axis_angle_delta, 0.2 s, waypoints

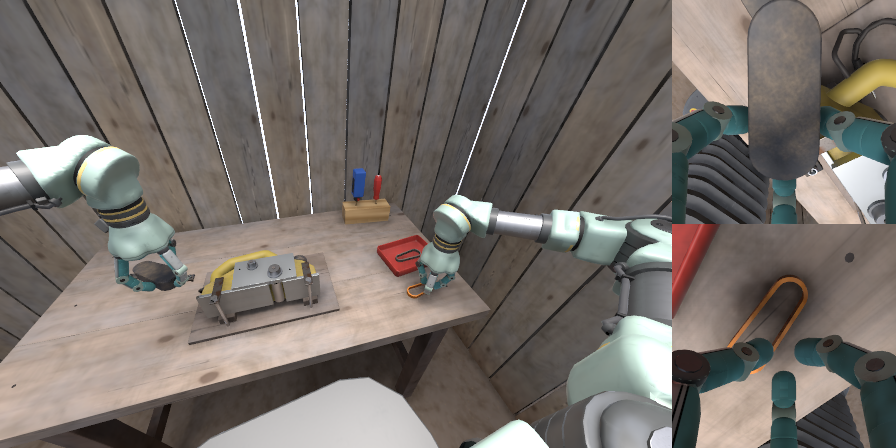R 394 -431 44, 0 1 -100, -99 -12 0, 19, tips 0 -18 147, 15 9 146, -15 9 146. L 525 181 194, 0 1 -100, 99 -17 -1, 42, tips 0 30 146, 26 -15 145, -25 -14 145. Base. Head -21 36. Camera 107 -33 561, 75 -29 -59, -36 -93 0

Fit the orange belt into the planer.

right position: 0.0 -0.2 -1.3; rotation: -0.44 -0.38 -0.81 0.1; gripper: 2.0; thumb: 0.0 0.0 0.0; index: 0.0 0.0 0.0; middle: 0.0 0.0 0.0
left position: 0.0 0.0 0.0; rotation: -0.68 -0.27 0.69 0.2; gripper: 2.7; thumb: 0.1 -2.9 -1.5; index: -3.5 2.6 -2.7; middle: 2.9 1.6 -1.6
base: 0.0 0.0 0.0
